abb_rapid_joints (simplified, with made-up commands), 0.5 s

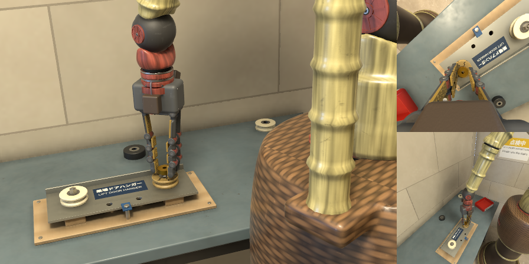R joints -7 16 42 104 2 18 -118, 473 59 83, 0 1 -100, 84 54 1, 28. Torso joints 362. Camera -308 605 557, 71 -58 -39, -65 -76 -5
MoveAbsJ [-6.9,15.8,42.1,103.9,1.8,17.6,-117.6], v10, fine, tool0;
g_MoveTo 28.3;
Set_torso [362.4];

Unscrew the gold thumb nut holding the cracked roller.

MoveAbsJ [-6.9,15.9,42.1,104.0,0.6,17.4,-165.3], v10, fine, tool0;
g_MoveTo 39.5;
